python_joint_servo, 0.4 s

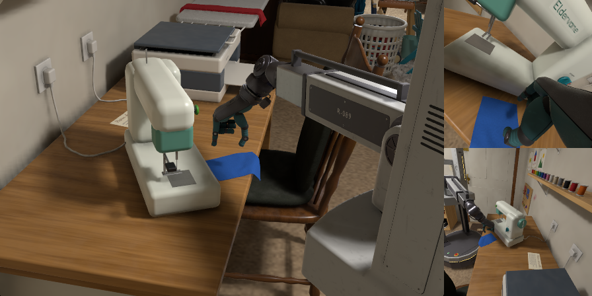R joints 11 82 117 33 -70 -74, 679 -21 83, -1 -4 -100, 58 82 -4, 36, tips 15 10 122, 15 85 123, 6 36 87, -8 31 78, -18 32 70. Torso joints 616. Camera -368 718 738, 73 -50 -47, -55 -83 3
arm.servo_j([0.193, 1.438, 0.117, 0.584, -1.216, -1.298])
arm.gripper.move(0.036)
arm.move_thumb(0.015, 0.010, 0.122)
arm.move_index(0.015, 0.085, 0.123)
arm.move_middle(0.006, 0.036, 0.087)
arm.move_ring(-0.008, 0.031, 0.078)
arm.move_little(-0.018, 0.032, 0.070)
torso.move(0.616)

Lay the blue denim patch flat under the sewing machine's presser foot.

arm.servo_j([0.201, 1.403, 0.152, 0.610, -1.361, -1.579])
arm.move_index(0.015, 0.086, 0.123)
arm.move_ring(-0.009, 0.031, 0.078)
arm.move_little(-0.018, 0.032, 0.071)
